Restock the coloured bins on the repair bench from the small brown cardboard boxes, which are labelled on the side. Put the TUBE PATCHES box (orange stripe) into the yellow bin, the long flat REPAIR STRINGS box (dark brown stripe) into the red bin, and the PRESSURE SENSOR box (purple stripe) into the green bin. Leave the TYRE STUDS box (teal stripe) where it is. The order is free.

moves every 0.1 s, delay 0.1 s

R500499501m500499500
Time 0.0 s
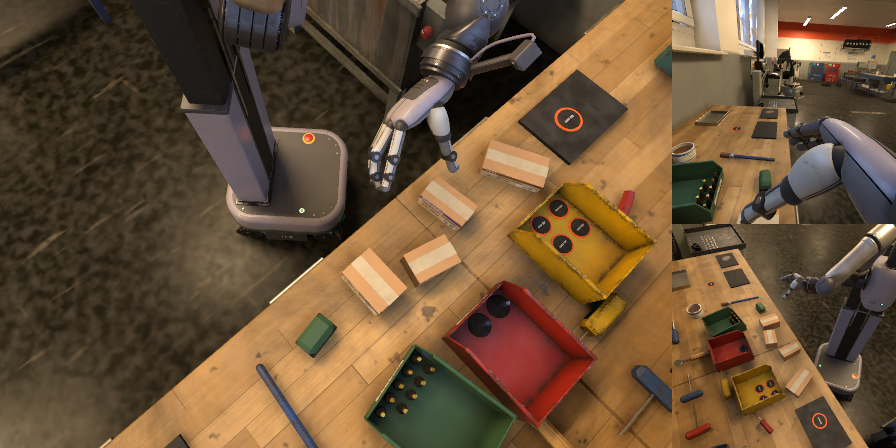C572 R521620307514565425407483468080t513490603i518589604m503590605r489590602e490561393

R504505504502498501500e497497493
R509513508506494502500t500501500i500499500r500499500e495494484
R516524513511490503500t500503501i500498501m500499500e496494480
R520531517514488504500t500509502i500495501m500497500r500499500
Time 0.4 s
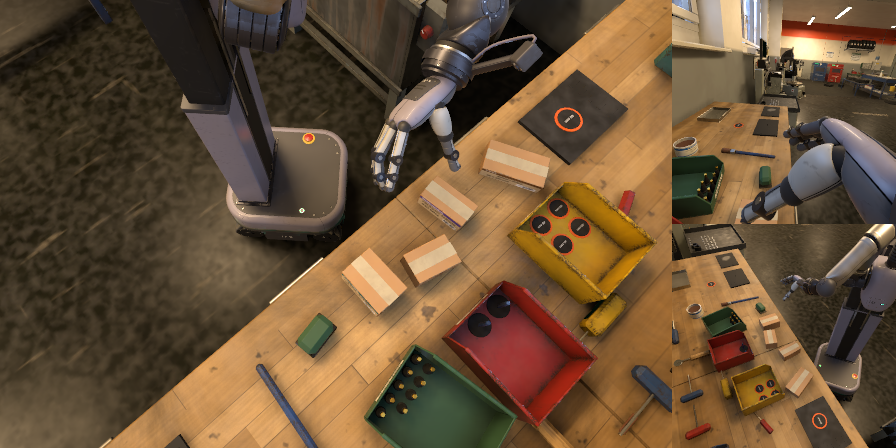C572 R523622308516568428408483464080t513490603i518588605m503589605r489589602e489560391

R524537520516486505500t500507502i500496501
R526541521516486506500t500502500i500499500r500499500
R527545521516486506500t500497499i500502500
R528549521516486506500t500496499r500498500
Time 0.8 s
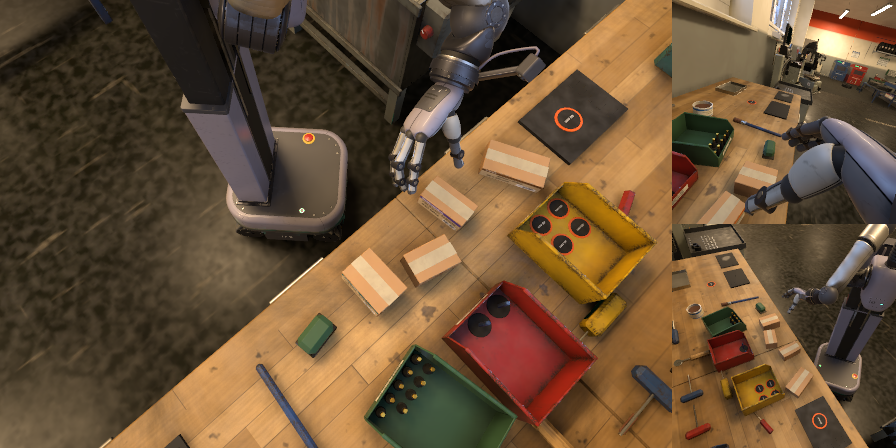C572 R531635315521580444416486448076t513496605i518585605m503586605r490588602e490559384

R528551521515486506500
R527553522515487506500e530515482
R525552521513488505500
R523551519511490505500
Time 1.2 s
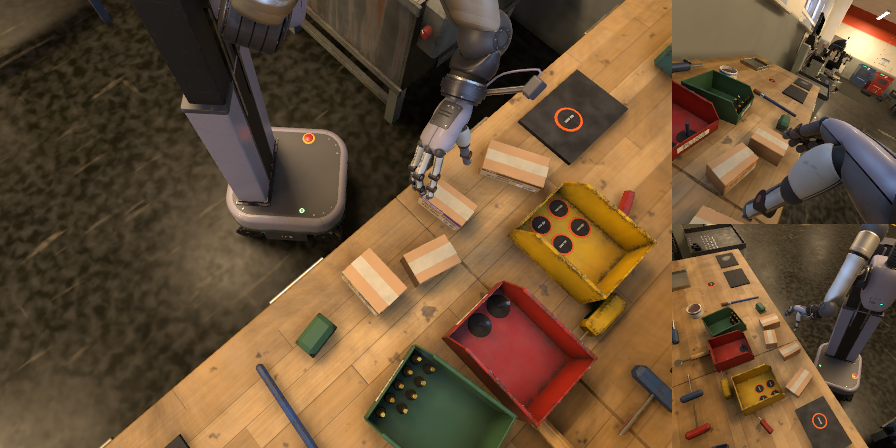C572 R540652322522590462425490434080t513493604i518586605m503586605r490587602e499563377

R519545516509492504500
R515538513507494503500
R510526509505495502500
R505515506
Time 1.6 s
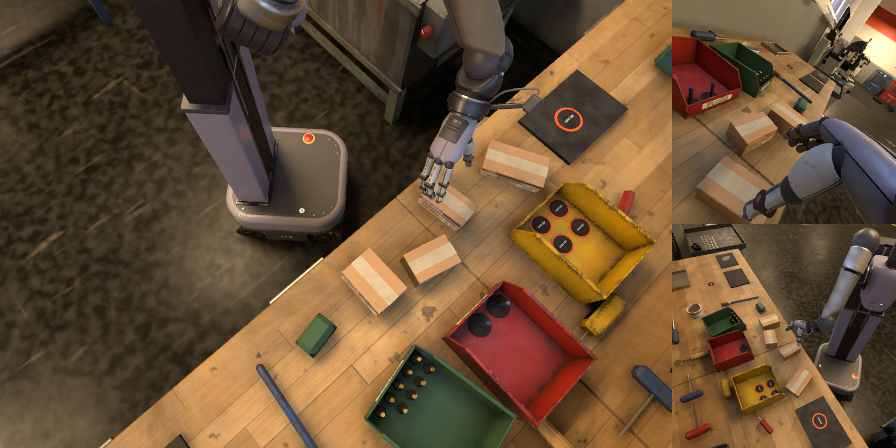C572 R547667327521594473432494427080t513493604i518586605m503586605r490586602e509569373

hold
R500500501500500500500
hold
hold
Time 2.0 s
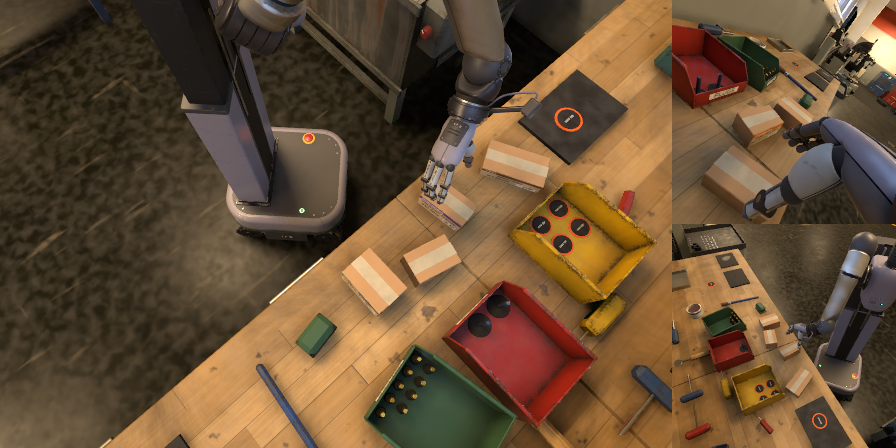C572 R548670328521595475433495426080t513493604i518586605m503586605r490586602e511571372

R501509498
R503519496
R504530495e522522501
R504535496
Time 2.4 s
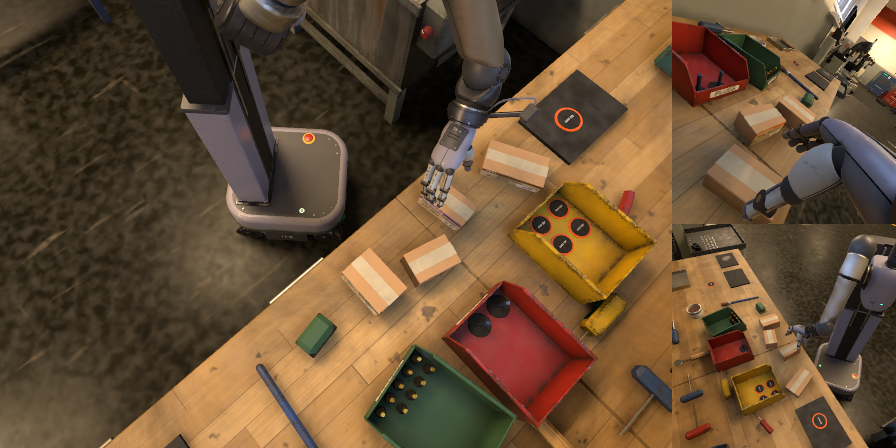C572 R548673327521595475433495426080t513493604i518586605m503586605r490586602e513573372

R502534498
R500530500t500503500i500497500m500497500r500497500
R500523501t500505501i500499500m500499500
R499518501t500515502i500494501m500496500
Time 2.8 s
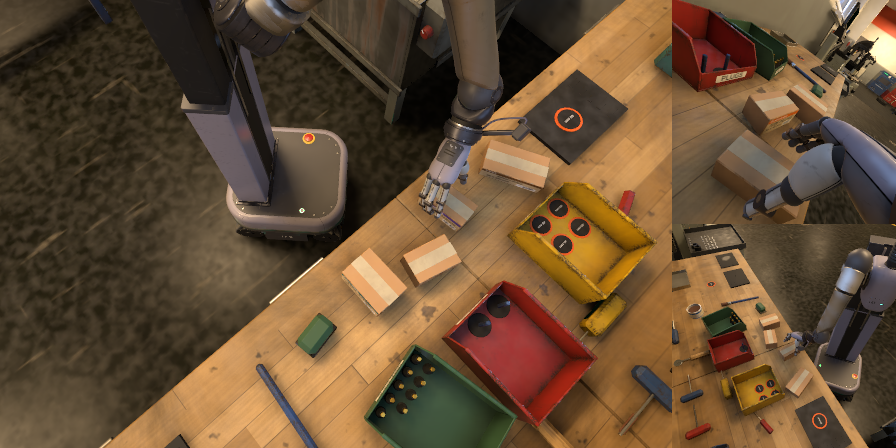C572 R549684326520595475433495426077t513495604i518584606m503585605r490585602e520581372

R499511501t500503500i500499500m500499500
R499505501t500497499
hold
Rt500501499i500498499m500496500r500496500
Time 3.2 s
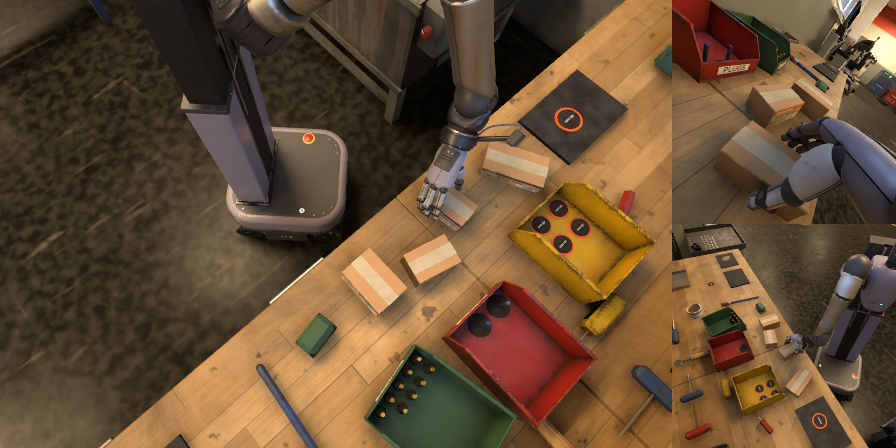C572 R549688326521595475433495426071t513499605i518582606m503583605r490584602e523584372

Rt500511500i500489500m500488500r500488500
Rt500512500i500489500m500488500r500488500
Rt500512500i500488500m500488500r500488500
Rt500506500
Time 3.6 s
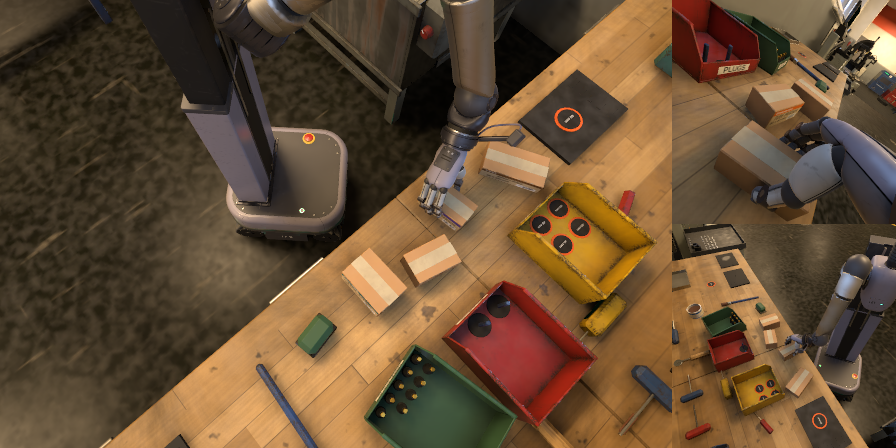C572 R549688326521595475433495426053t513507605i518573606m503572605r490573602e523584372

Rt500510500i500497500m500499500r500499500
Rt501522497i500492499m500497499r500498500
Rt501531494i500488499m500495499r500497499
Ri500486499m500493499
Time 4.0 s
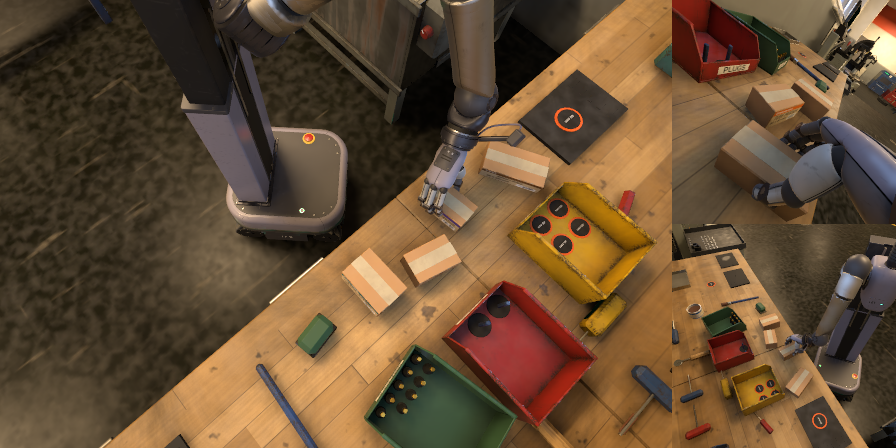C572 R549688326521595475433495426050t513509605i518571605m503571605r489571602e523584372

Rt501530493i500482498m500489498
Rt501529493
hold
Rr500495500
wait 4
R499498502
hold
Rt499529493r501495500
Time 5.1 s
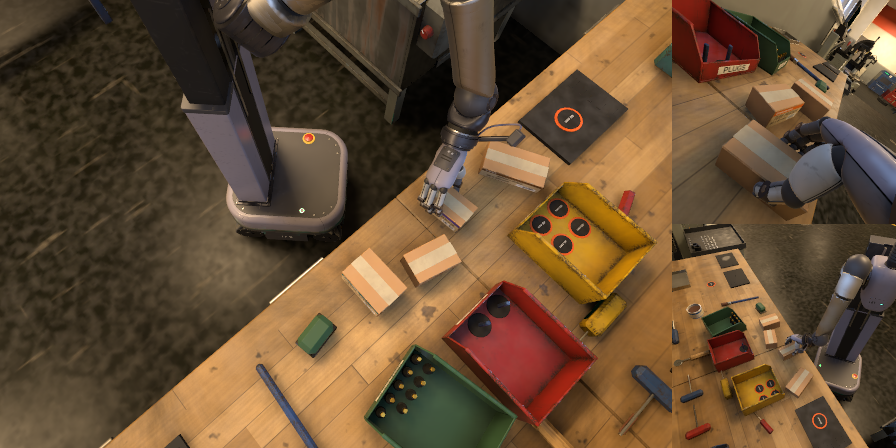C572 R549688326521595475433495426048t514510605i518571605m503571605r489570602e522584372

hold
hold
R499486499
R499472496
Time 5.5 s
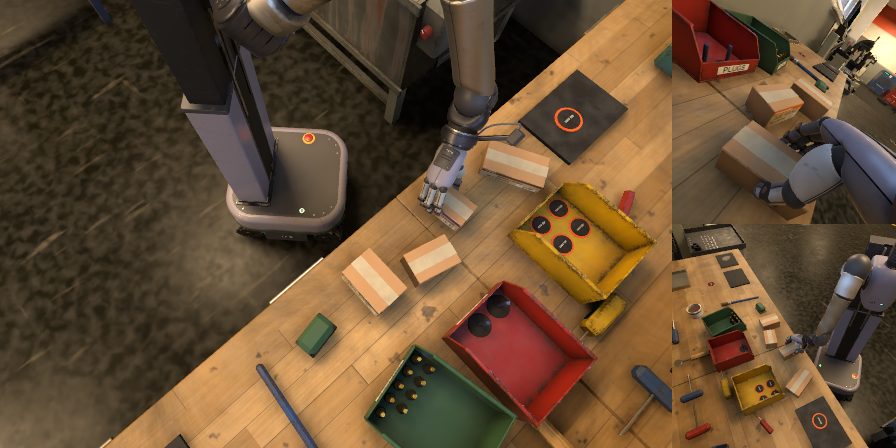C572 R549688326521595475433495426048t512510605i518570606m503571605r490571602e522584372

R498458489e477473494
R497454480500499500500
R496460464499497500500
R495472449499496500500
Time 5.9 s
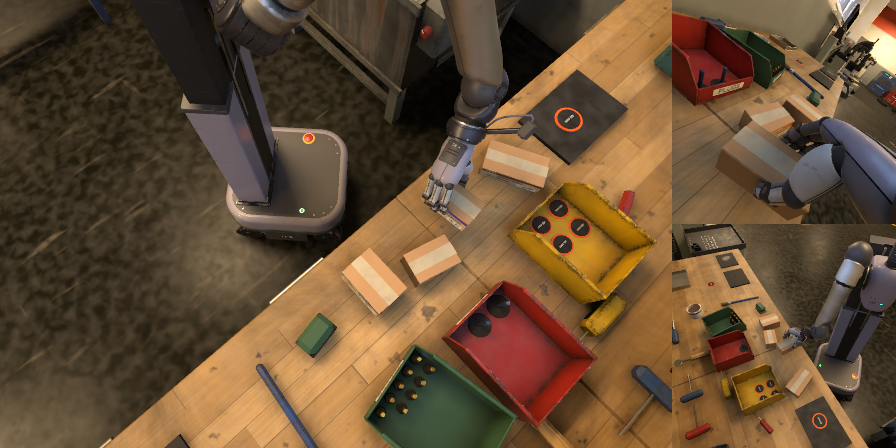C572 R549676321521595475434495425048t512510604i518570606m503571605r490571602e516577370

R494481438499496500500
R494486434500496500500e490499466
R494487433500495500500
R493487434499495500500
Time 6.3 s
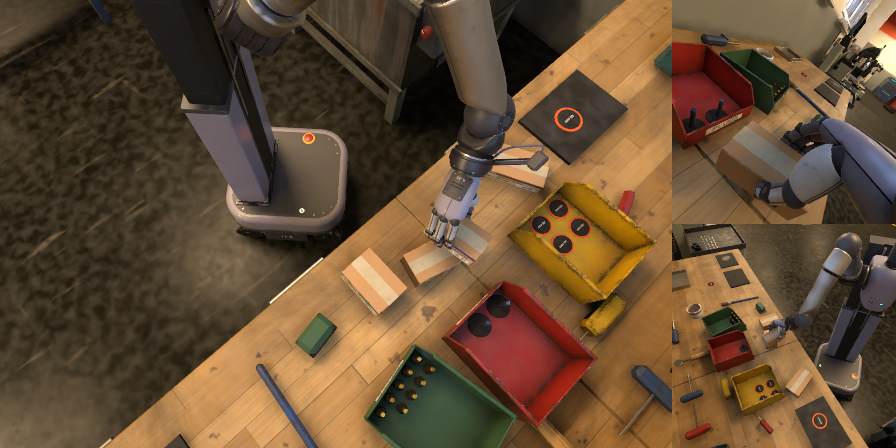C572 R547669302522595476437495422048t512510604i518570606m503571605r490571602e511573361

R493487434499495500500
R493487434499495500500
R494488433499495500500
R493490433499495500500t502530493i499483497m501490498r500496500e487516461
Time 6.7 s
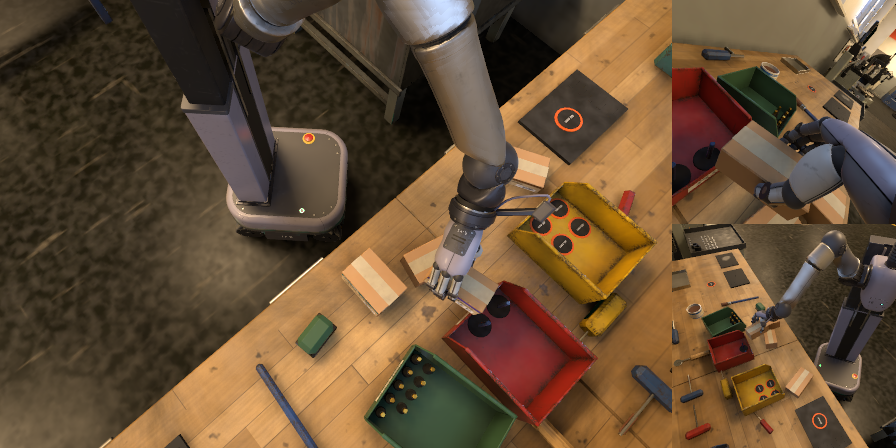C572 R545665280523595477442495419048t512510604i518570606m503571605r490571602e506575348

R493492433499496500500e487520461
R493494433499496499500e487524461
R494497433499496499500
R494499433499495499500
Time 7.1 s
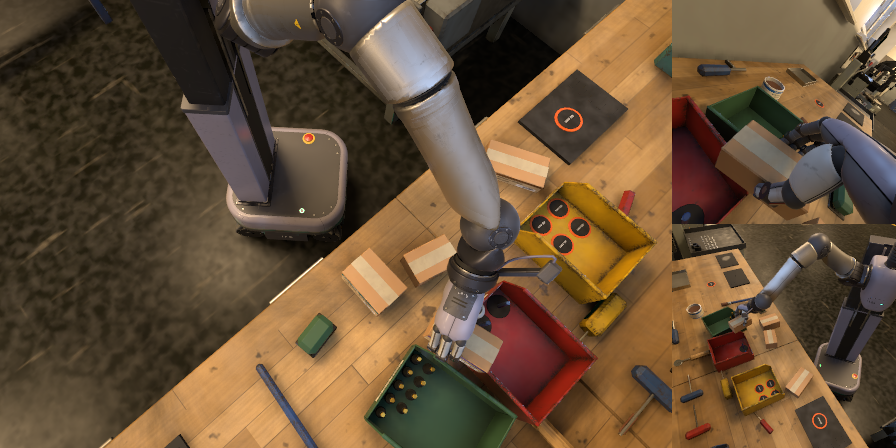C572 R542663257524595478446494416048t512509605i517570605m504571605r490571602e501581335

R494501436499496500500
R495503440499496500500
R495503449499497500500
R495502459499497499500
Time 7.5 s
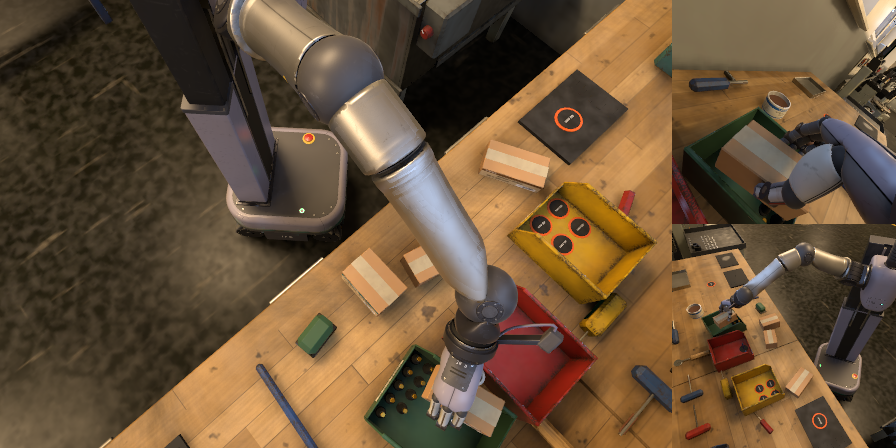C572 R541664236525595479450494413048t512509605i517570605m504570605r490571602e497593322

R496500474
hold
hold
hold
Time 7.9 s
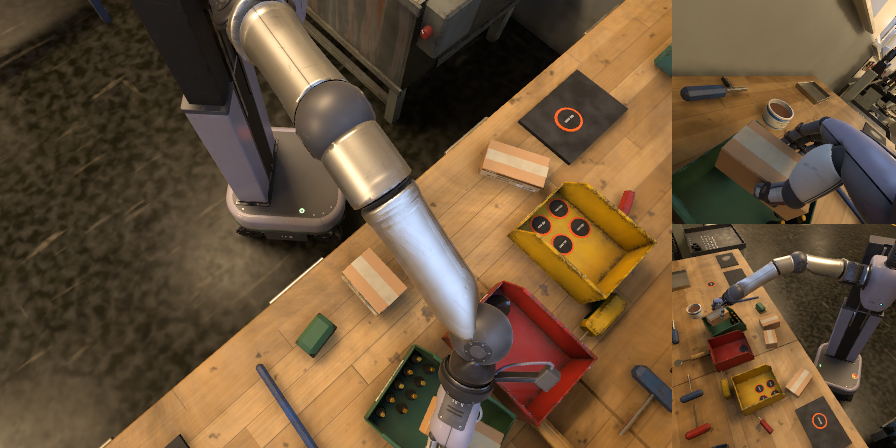C572 R539665227526594479452494412048t512509605i517570605m504570605r490571602e495604316

hold
hold
R501508501
R502516501500500499500
R502527501
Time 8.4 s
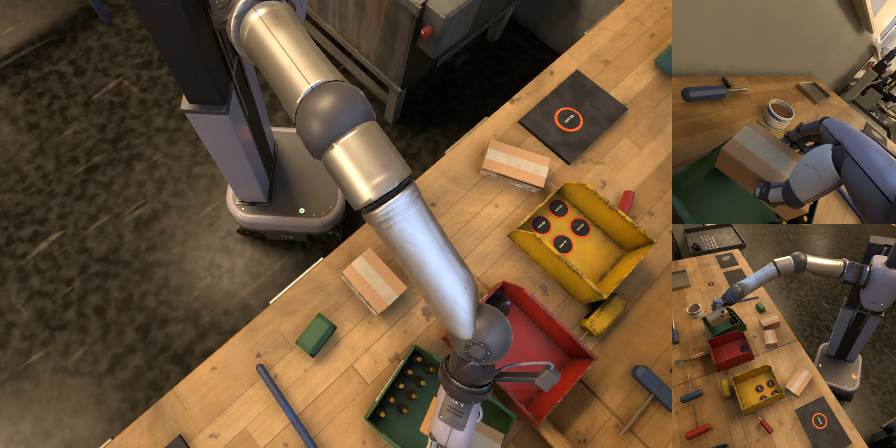C572 R540666227526594479452494412048t512509605i517570605m504570605r490571602e495604316

R501533501
R500535501
R499534501
R499530501
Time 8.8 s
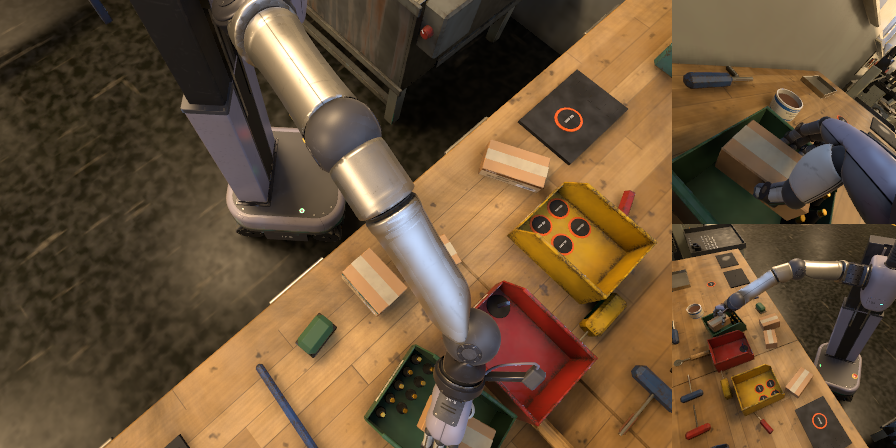C572 R540677227527594479452494413048t512509605i517570605m504570605r490571602e497611316

R499526502
R499520502
R499514502
hold
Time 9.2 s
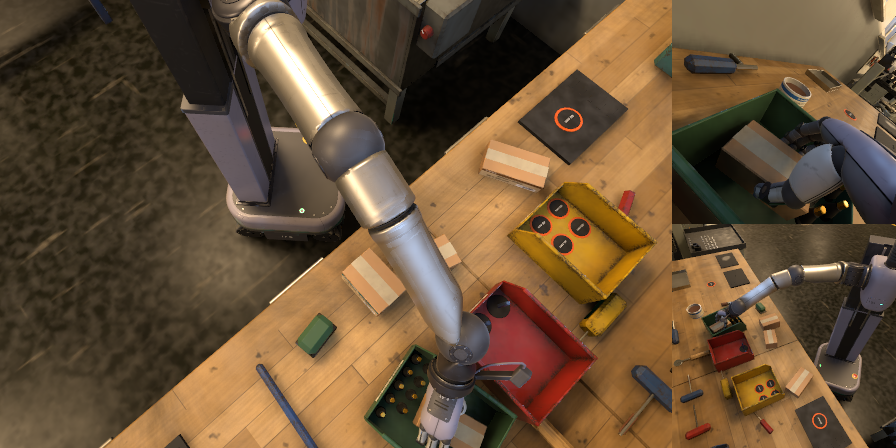C572 R540686227527594479452494412048t512509605i517570605m504570605r490571602e499617315

R499503501
hold
hold
hold
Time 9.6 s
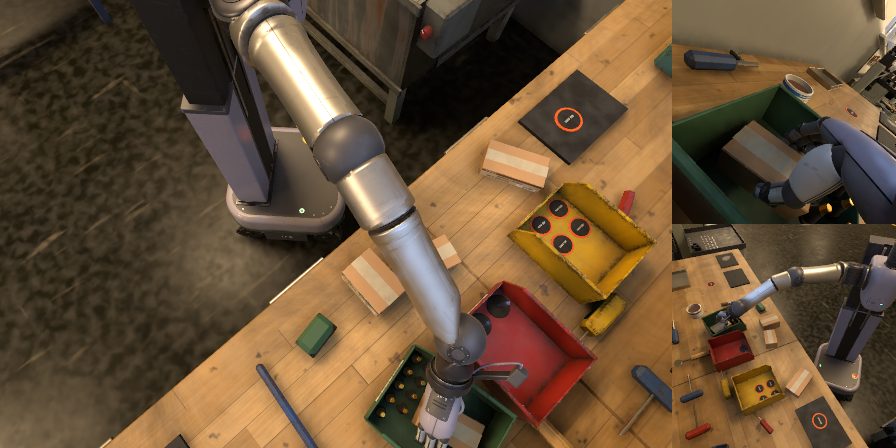C572 R540687227527594479452494412048t513509605i517570605m504570605r490571602e499619315

Rt501523496i500487499m500492499r500497500
Rt500508500i500496500m500497500r500499500
Rt500499500i500501500m500501500r500501500
Rt500498500i500502500m500502500r500502500
Rt500498500i500503500m500504500r500504500
Rt500497500i500504500m500504500r500505500
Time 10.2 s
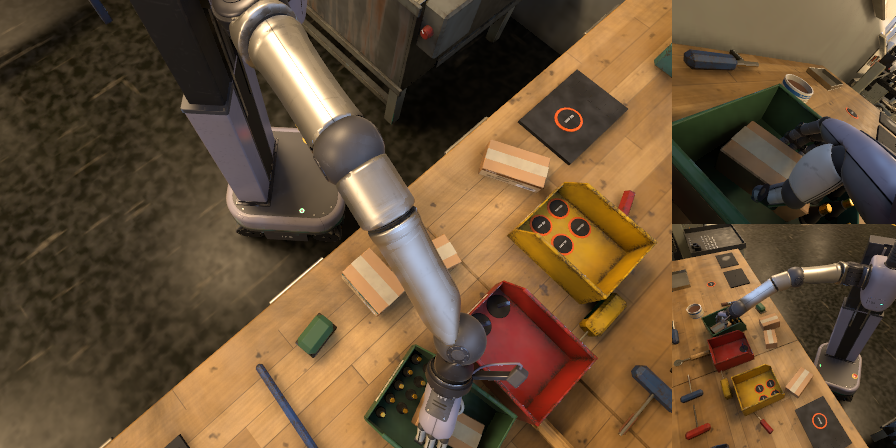C572 R540687227527594479452494412053t513506605i518572605m503572605r489572602e499619315

Rt500490499i500509500m500508500r500508500
Rt500493500i500505500m500505500r500504500
Rt500496500m500502500r500502500
hold
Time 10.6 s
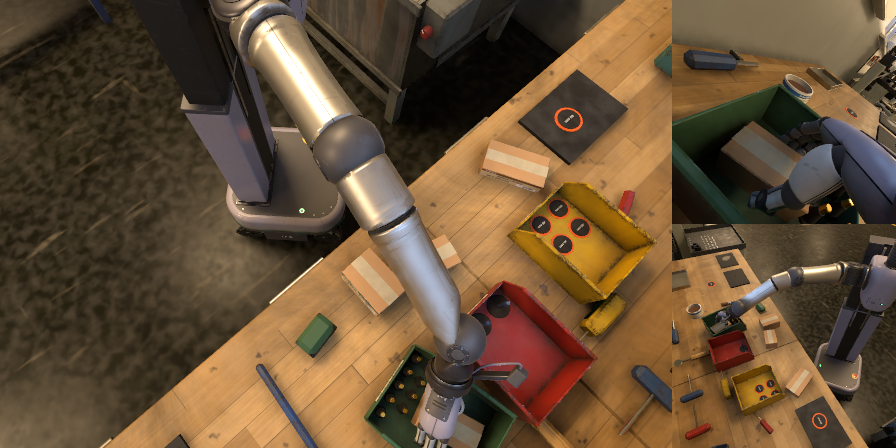C572 R540687227527594479452494412067t512499604i518580605m503579605r489579603e499619315

Rt500501500
Rt500501500
Rt500501500
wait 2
R499486503
R499471504e497475502
R500454505e493464503
R500445509499498500500t500499500i500501500m500502500r500502500e491456504
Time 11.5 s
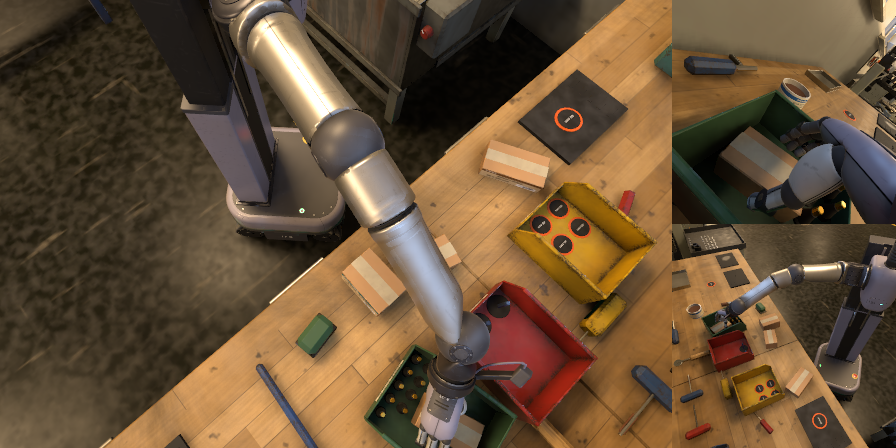C572 R540682227527594479452494412066t512500605i518579605m503579605r489579602e499616315

R500445520498493502500e487444510
R498452533497488503500t500497500i500503500m500503500r500503500e486436517
R496468545496483505500e491436526
R495483552496481506500t500496500i500504500m500504500r500504500e499444534
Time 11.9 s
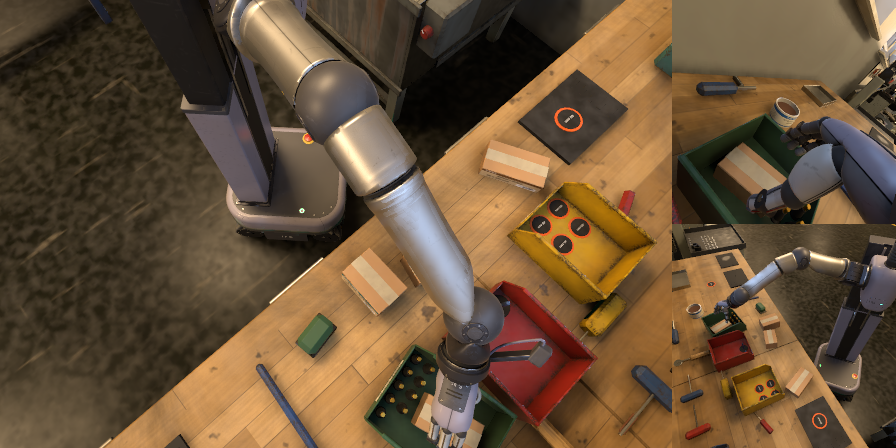C572 R541666234527594479460491409071t512498605i518581605m503581605r489581603e496599319

R494496555496479506500e512455541
R495502555496479506500t500497500i500503500m500504500r500504500e526466549
R495505552497480506500t500498500i500502500e524474545
R495506548498482506500
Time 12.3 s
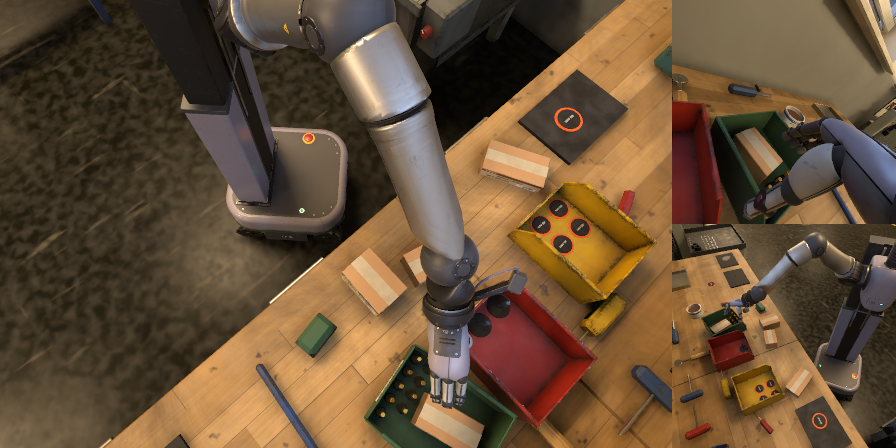C572 R540663251526595480483484403079t512494604i518585605m503585605r489586603e499582332

R495506546498483505500t500498500i500501500m500502500r500502500
R495507548497482505500
R497506553495479505500t500498500i500502500m500502500
R499507558494477505500e472486500
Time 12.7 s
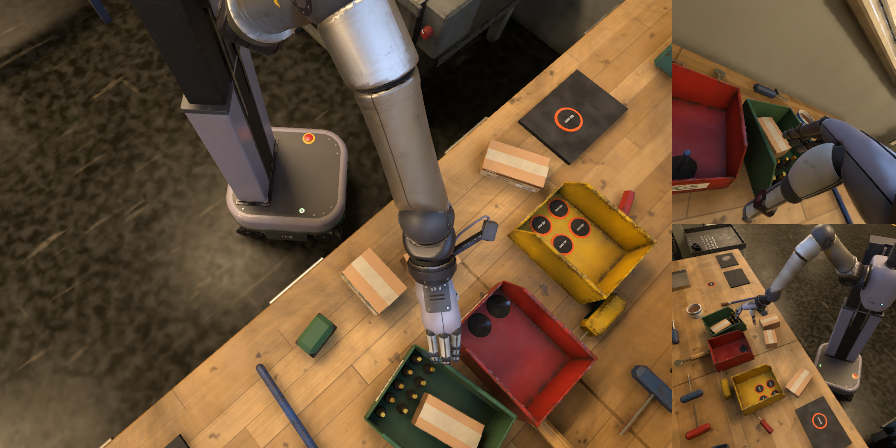C572 R538666266523596482504481402080t512492604i518587605m503587606r489588603e495575337

R499507561494477504500m500501500r500501500e486487508
R498509560494478504500e497489513
R498510557495479503500e503491514
R498510549496482503500e505495512
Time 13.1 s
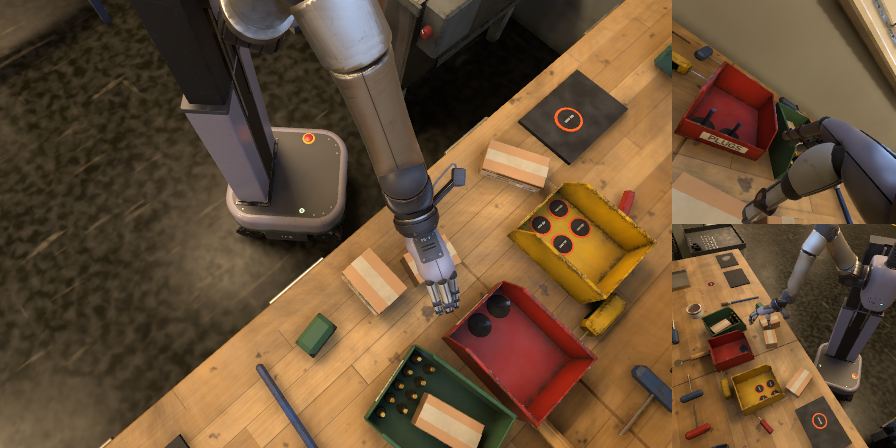C572 R537669285523595481529474408080t512491603i518586605m503588606r489589603e489570338

R498508539497486502500e504497508
R499505525498491501500
hold
hold
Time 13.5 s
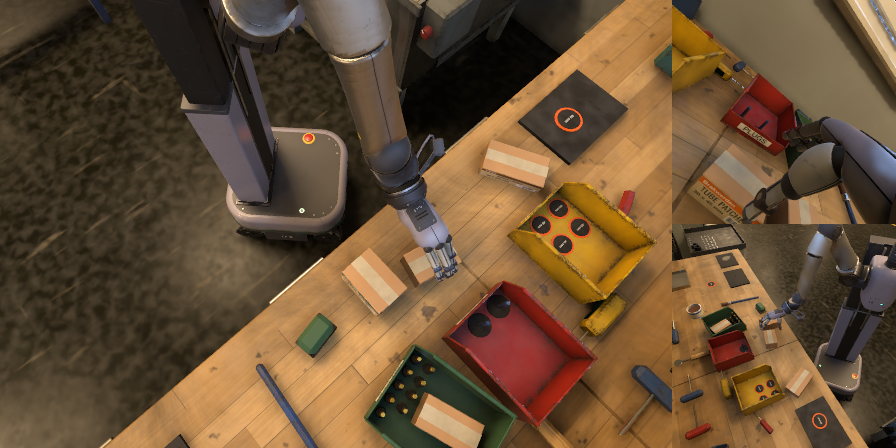C572 R537671297524595481543472414080t512491603i518586605m503588606r489589603e490569342

hold
hold
R502509499
R504519497
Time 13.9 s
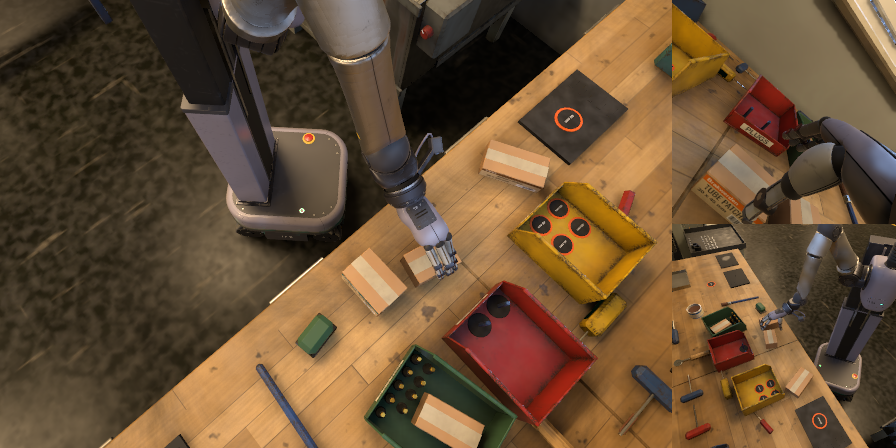C572 R537671298524595481544472415080t512491603i518587605m503588606r489589603e490569341

R505529496
R505533496
R503533498
R501529500t500502501i500499500m500498500r500497500
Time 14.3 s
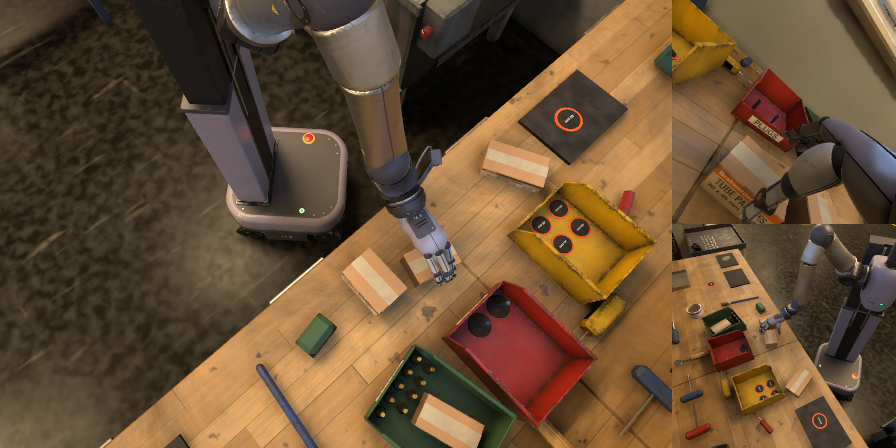C572 R539681296524595481544472415080t512491603i518587605m503588606r489589603e494575336

R499523501t500507502i500497501m500499500
R499517501t500502501i500499500m500498500
R499510501t500508502i500498501m500498500
R500505501t500498499i500502499
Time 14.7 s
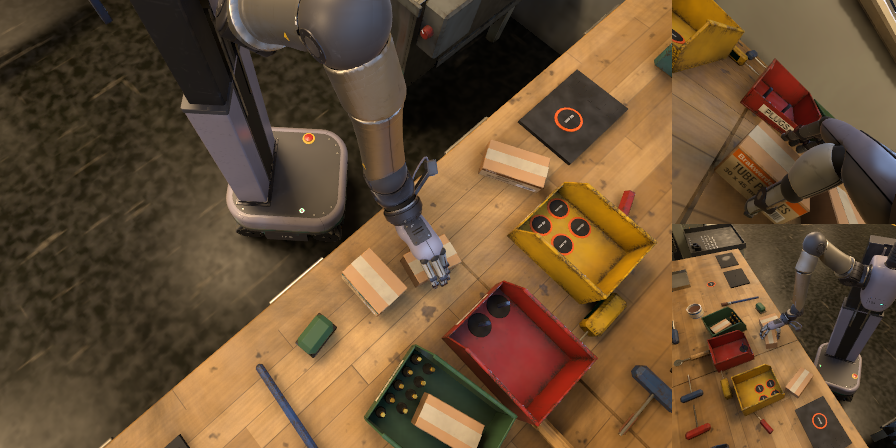C572 R539688296524595481544472415077t512495605i518583606m503587606r489586603e498582331

Ri500503499
Rt500500499i500505499m500497500r500497500
Rt500510500m500489500r500489500
Rt500512500m500489500
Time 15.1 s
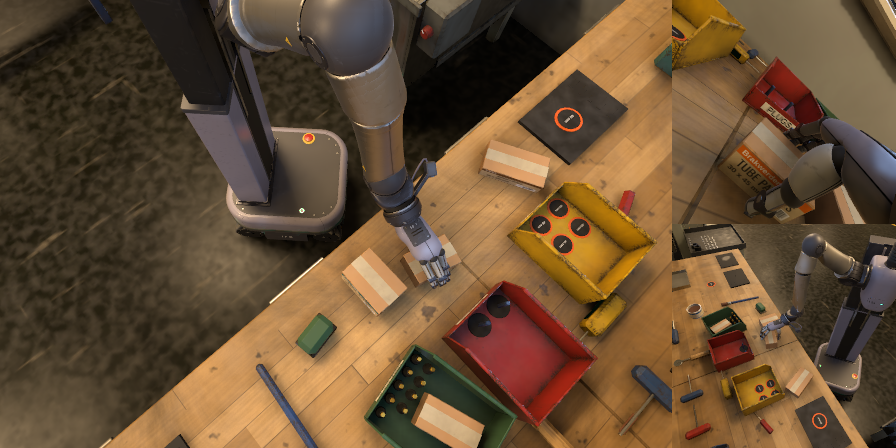C572 R539689296524595481544472415076t512496605i518587605m503584605r489584603e498583330

Rt500511500m500489500r500490499
Rm500492500r500489499
Rt500509500i500495501m500498499r500499500
Rt500521498i500489502m500496499r500503500
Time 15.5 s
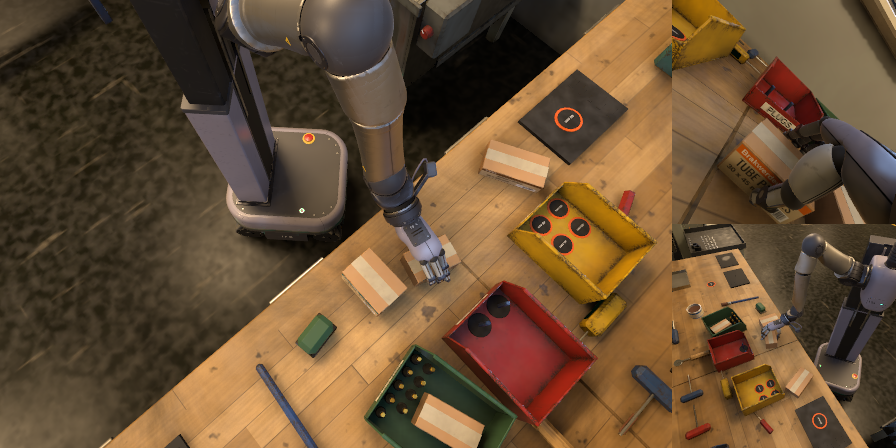C572 R539689296524595481544472415064t513503605i518586605m503574606r489573602e498583330

Rt501531496i499485503m500494499r501504500
Ri499488502r501500500
Rt501531495i499487501m501490499r500496500
Rr500496500
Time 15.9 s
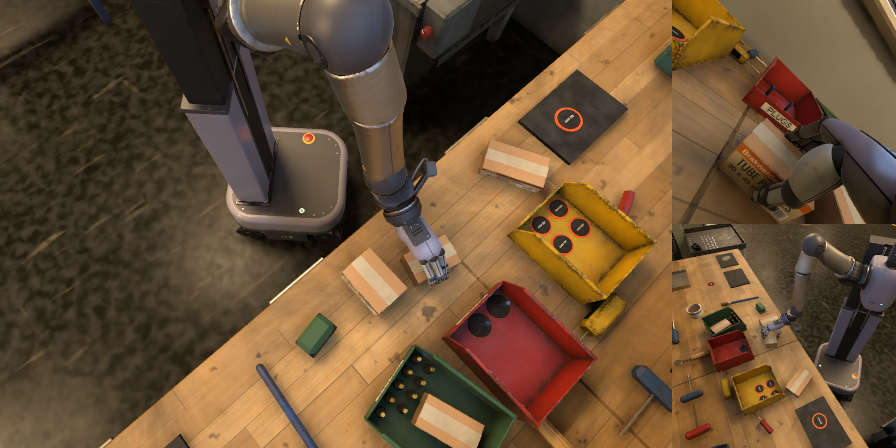C572 R539689296524595481544472415059t513506605i517581607m503575605r490576602e498583330

Rt501529495i500488501r500496500
Rr500496500
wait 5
R501500501
hold
hold
hold
R501487501
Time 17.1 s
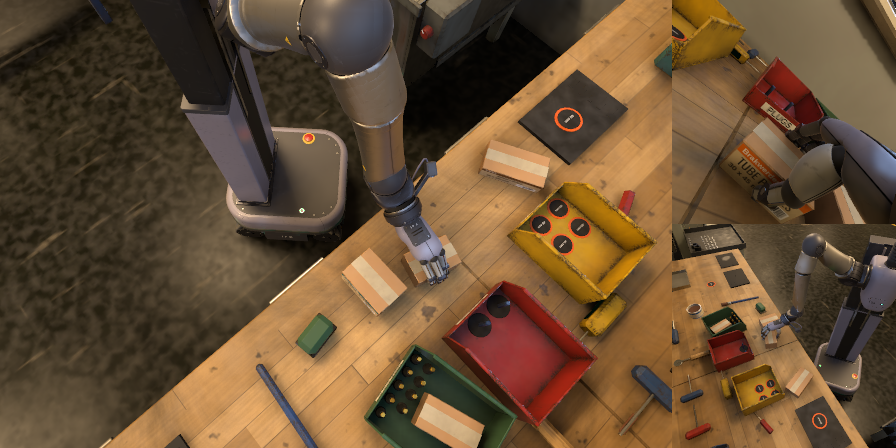C572 R539689296524595481544472415057t513507605i517579607m503575605r489575602e498583330

R503473501
R506456501
R512447502
R527450503500498500500
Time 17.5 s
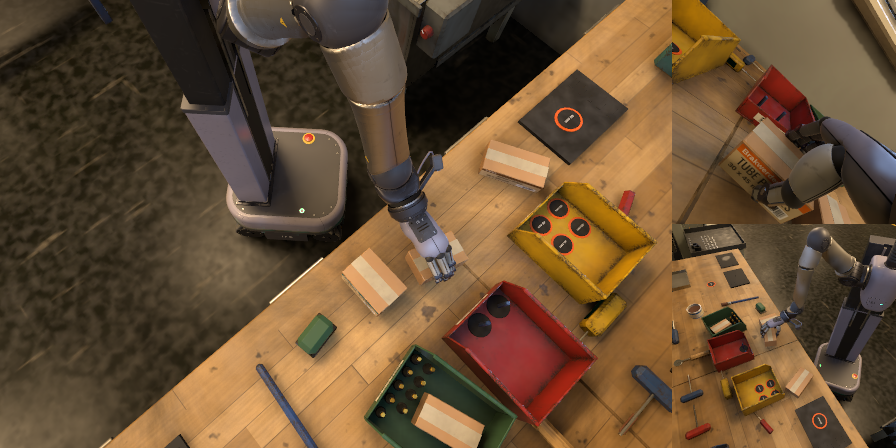C572 R540681296524595481544472415057t513507605i517579607m503575605r489575602e496578334

R543459504500496501500
R557470505500495501500t500529495i500491501m500489499
R564478506500494501500
R567483507500494500500
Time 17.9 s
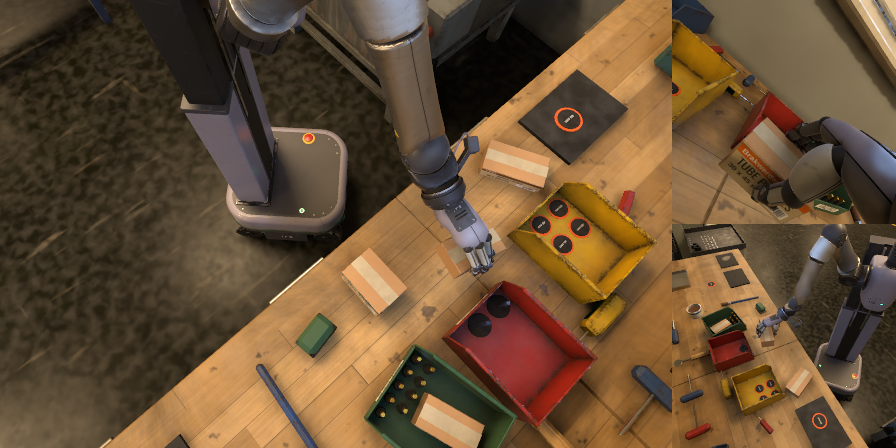C572 R554668297524596482548473416057t513507605i517579607m503575605r489575602e498570346

R567485508500493500500
R567487507500493500500
R567489507500493500500
R567493507500494499500
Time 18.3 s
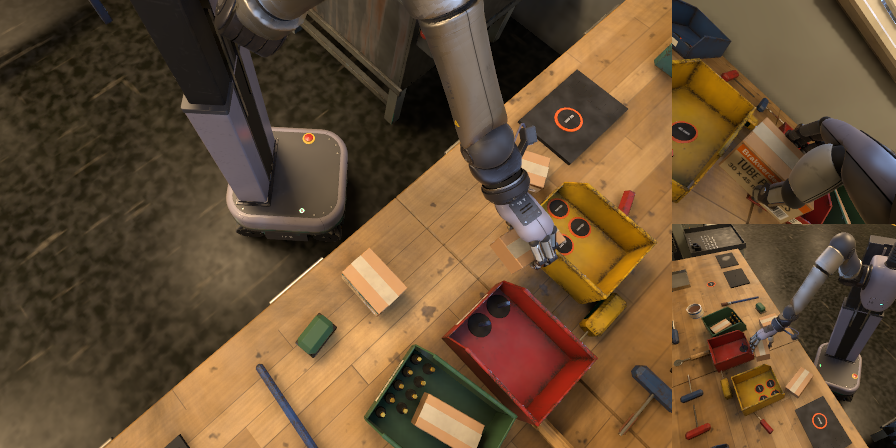C572 R576663298524596484554473420057t513507605i517579607m503575605r489575602e510574356

R567497507500494499500
R565501507500494499500
R560504506500495500500
R551506506500496500500
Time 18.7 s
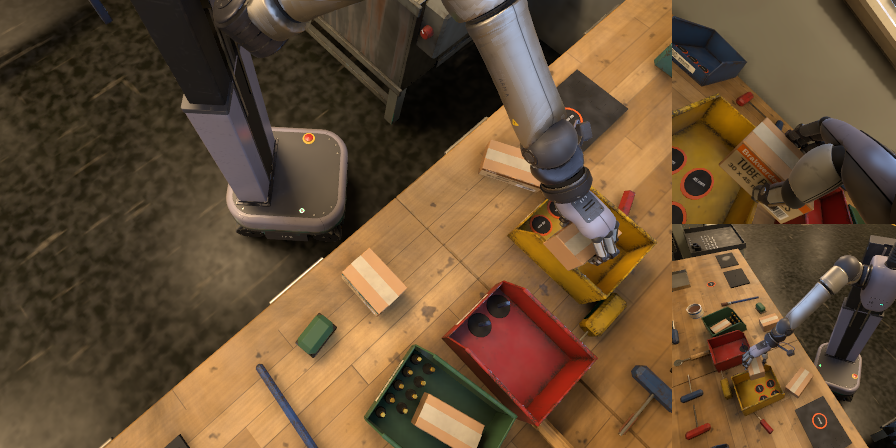C572 R598663300525596487559474424057t513507605i517579607m503575605r489575602e523586364

R541506505500497500500
R525504504
R512501502
R503499501499499499500
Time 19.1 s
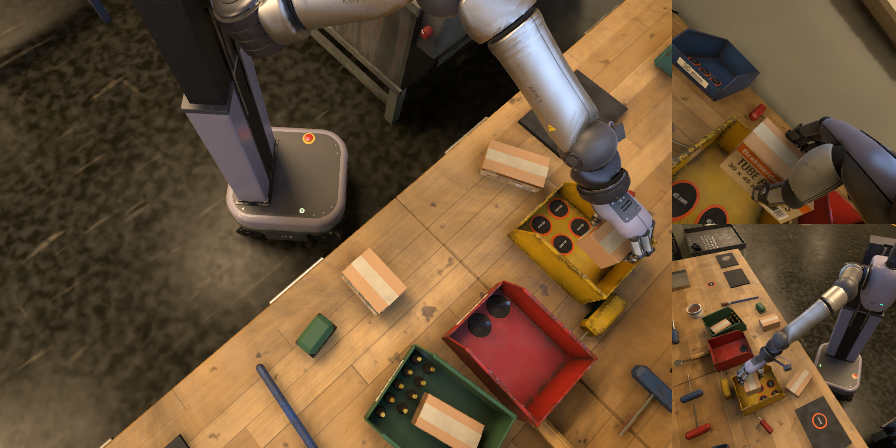C572 R611666301525596488562474426057t513507605i517579607m503575605r489575602e531601367

hold
hold
R499498500500500499500t499529495
hold
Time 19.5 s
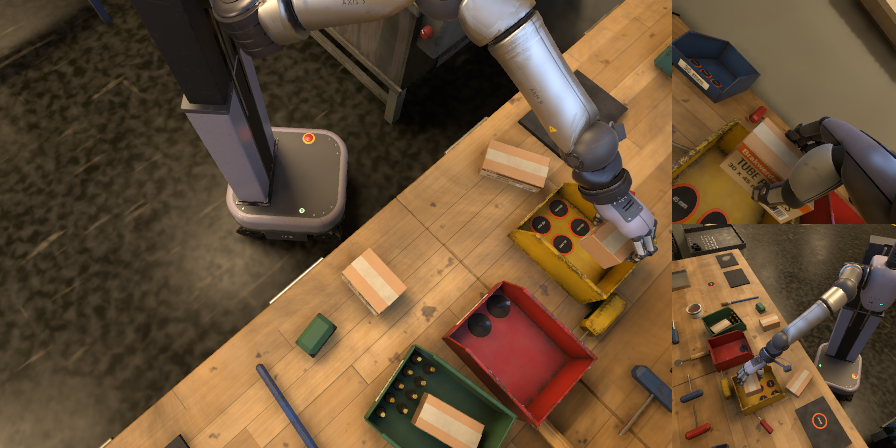C572 R612666301526596487562474426057t513507605i517579607m503575605r489575602e531602367

hold
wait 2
R498498501
R497497502
hold
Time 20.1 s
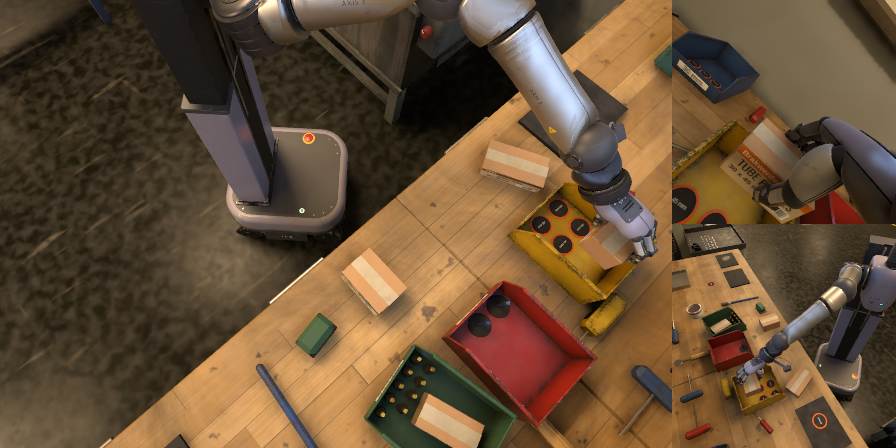C572 R612666301526596488562473426057t512507605i517578607m503575605r489576602e531602366

hold
hold
hold
R499507501499500500500
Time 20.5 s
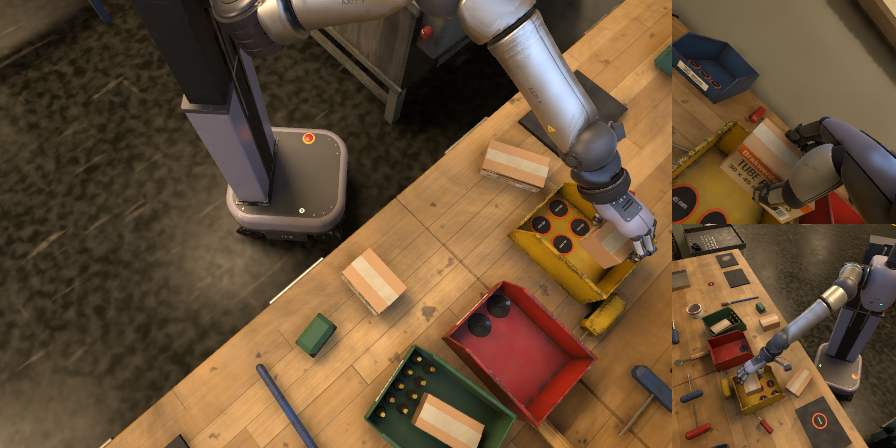C572 R612665301526596488562473426057t512507605i517578607m503575605r489576602e531601366

R499516501
R500527502t501529495i500492501r501495500
R500532501499500499500
R499535502
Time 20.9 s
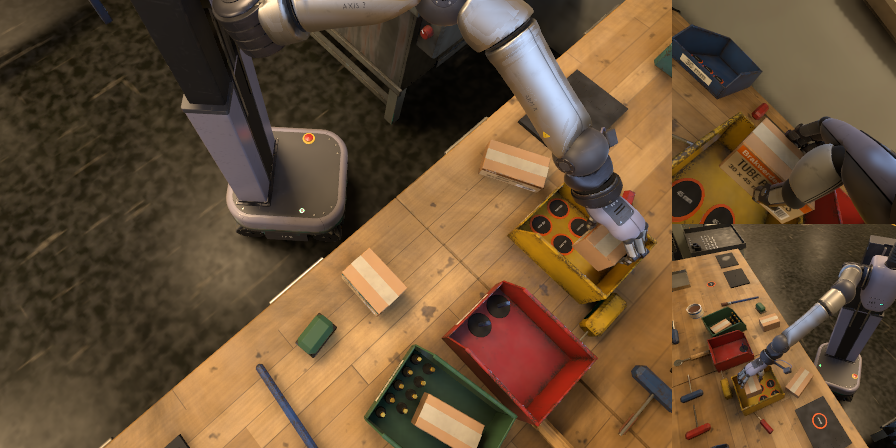C572 R612671301526596487562473426057t512507605i517579607m503575605r490576602e531604366

R499533501
R499530501
R499525501
R499519501
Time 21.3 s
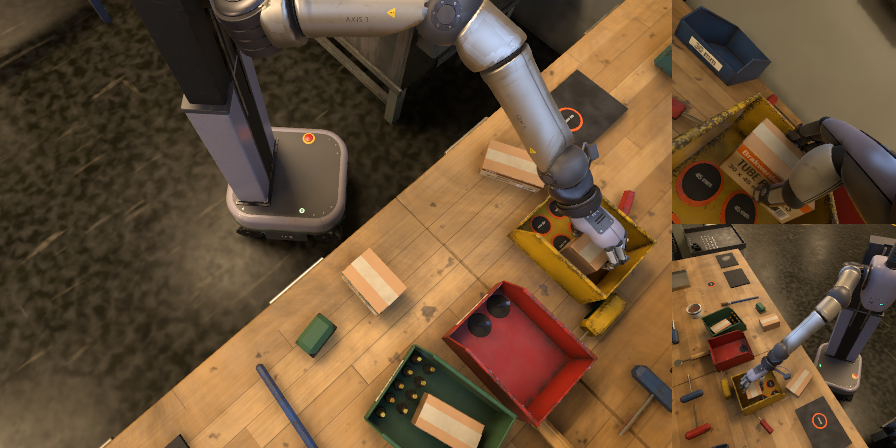C572 R612682301527595486562472427057t512507605i517579607m503575605r490576602e533611364

R499513501
R499507501
hold
Rt502529495m501489499r500495500
